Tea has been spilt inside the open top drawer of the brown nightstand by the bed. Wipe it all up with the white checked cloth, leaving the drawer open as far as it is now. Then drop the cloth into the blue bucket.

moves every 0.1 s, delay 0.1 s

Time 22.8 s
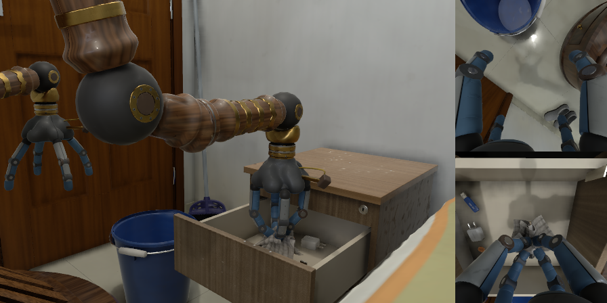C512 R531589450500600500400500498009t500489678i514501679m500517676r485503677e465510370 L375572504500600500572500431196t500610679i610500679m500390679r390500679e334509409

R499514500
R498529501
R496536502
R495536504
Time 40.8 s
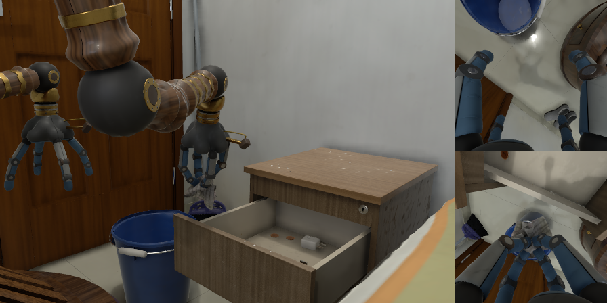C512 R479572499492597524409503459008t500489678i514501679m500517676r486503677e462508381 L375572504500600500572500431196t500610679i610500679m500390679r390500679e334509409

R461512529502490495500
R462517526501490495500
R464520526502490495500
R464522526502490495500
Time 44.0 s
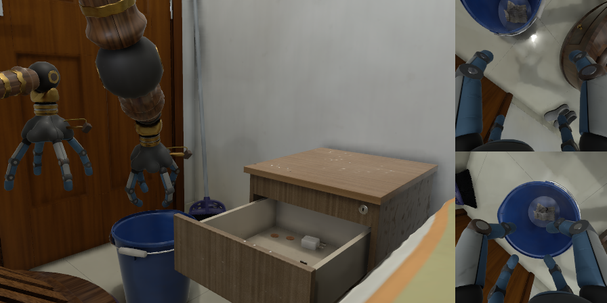C512 R444592526500597526428518433091t500445679i555500679m500555679r445500679e459497408 L375572504500600500572500431196t500610679i610500679m500390679r390500679e334509409

hold
R500497499
R500489497
R500479495
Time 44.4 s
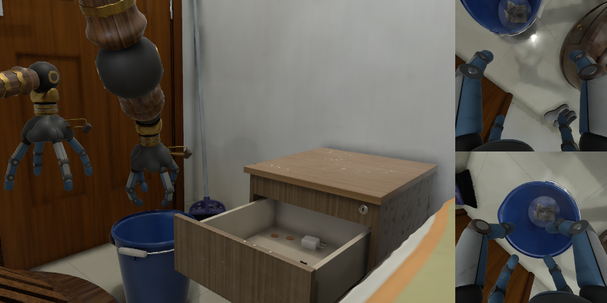C512 R444590526500597526428518433091t500445679i555500679m500555679r445500679e459498407 L375573504500600500572500431196t500610679i610500679m500390679r390500679e334509409

R499467493e499507488
R500458491
R500456490
R500458492
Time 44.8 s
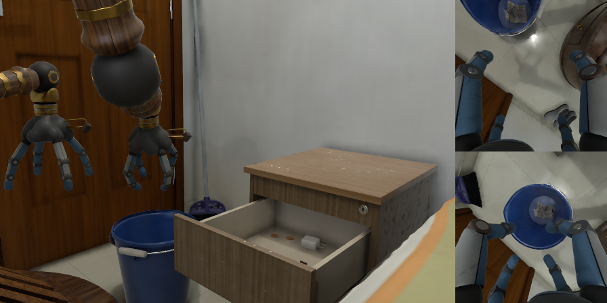C512 R444573522500596527428519433091t500445679i555500679m500555679r445500679e459501400 L374572504500600500572500431196t500610679i610500679m500390679r390500679e334509409

R500468493
R500478495
R500488497
hold
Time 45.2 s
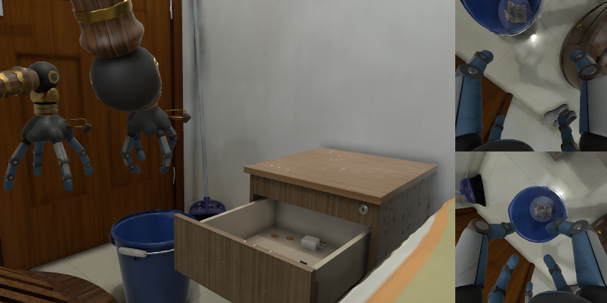C512 R444563520500596526428519433091t500445679i555500679m500555679r445500679e460502398 L375572504500600500572500431196t500610679i610500679m500390679r390500679e334509409

R500499500
hold
hold
hold
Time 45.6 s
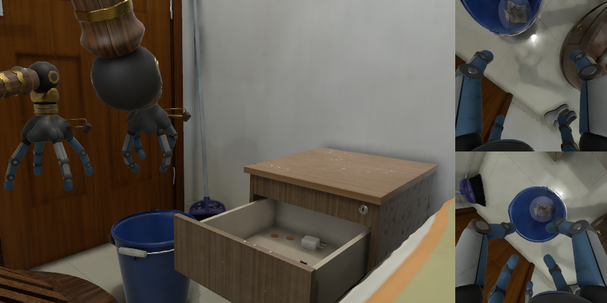C512 R444563520500597526428518433091t500445679i555500679m500555679r445500679e460502399 L375572504500600500572500431196t500610679i610500679m500390679r390500679e334509409

hold
hold
hold
hold
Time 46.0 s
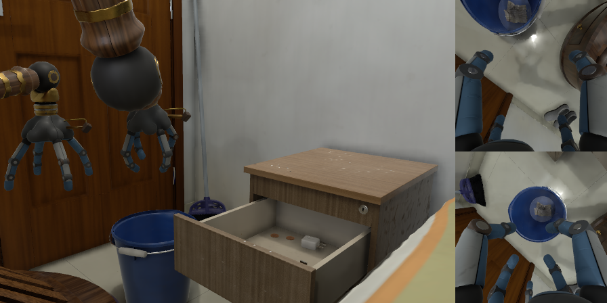C512 R444563520500597526428518433091t500445679i555500679m500555679r445500679e460502399 L375572504500600500572500431196t500610679i610500679m500390679r390500679e334509409

hold
hold
hold
hold
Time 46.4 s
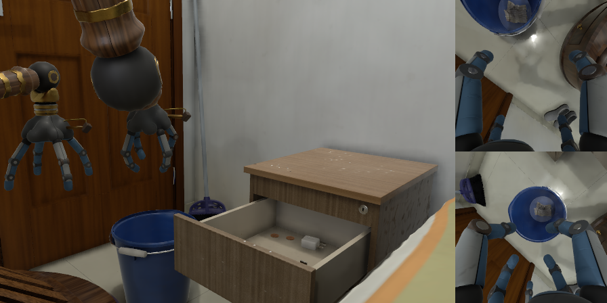C512 R444563520500597526428518433091t500445679i555500679m500555679r445500679e460502399 L375572504500600500572500431196t500610679i610500679m500390679r390500679e334509409

hold
hold
hold
hold
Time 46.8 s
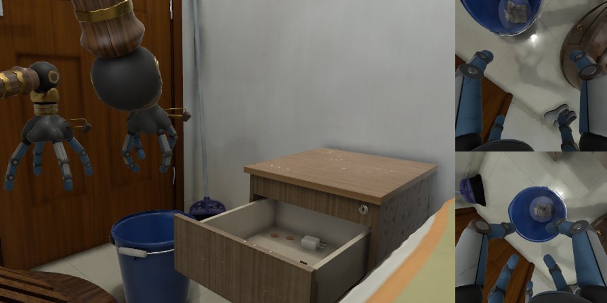C512 R444563520500597526428518433091t500445679i555500679m500555679r445500679e460502399 L375572504500600500572500431196t500610679i610500679m500390679r390500679e334509409

done
